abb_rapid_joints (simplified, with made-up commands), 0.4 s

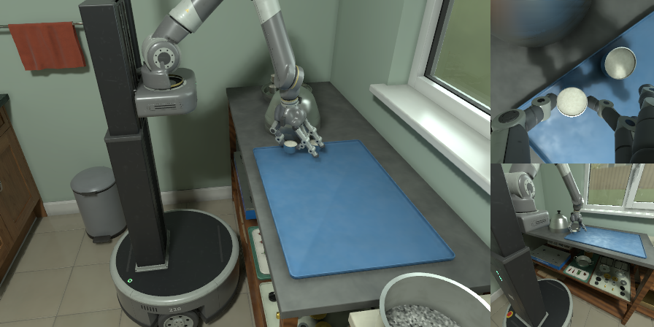R joints -12 41 -32 124 56 38 -45, 504 -87 828, 11 13 -99, 78 -62 0, 46, tips 0 -36 176, 30 113 167, 0 33 178, -30 113 167. Torso joints 782. Base. Camera 178 -1257 1508, 11 84 -54, 99 -14 -2
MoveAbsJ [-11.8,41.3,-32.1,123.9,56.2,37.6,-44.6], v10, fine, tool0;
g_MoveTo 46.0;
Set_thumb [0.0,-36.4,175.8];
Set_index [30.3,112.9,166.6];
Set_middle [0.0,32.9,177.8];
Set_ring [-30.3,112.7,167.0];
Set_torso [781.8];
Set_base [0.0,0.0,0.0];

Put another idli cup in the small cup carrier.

MoveAbsJ [-20.4,35.0,-39.5,121.0,41.5,45.3,-31.2], v200, fine, tool0;
g_MoveTo 31.2;
Set_thumb [0.0,-26.0,173.1];
Set_index [30.3,99.9,174.6];
Set_middle [0.0,18.0,174.2];
Set_ring [-30.3,103.9,172.4];
Set_base [0.1,0.0,0.0];
